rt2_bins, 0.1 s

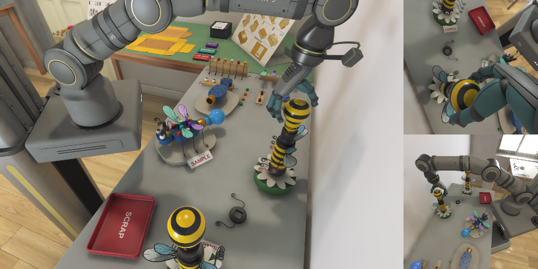R 559 -194 270, 47 -5 -88, -88 10 -47, 66, tips 13 -1 104, 20 78 106, 5 78 105. Base. Camera 284 -567 594, 11 71 -70, 99 -16 -2

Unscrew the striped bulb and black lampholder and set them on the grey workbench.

0 128 128 128 128 128 128 89 128 129 128 128 124 128 128 127 128 128 128 128
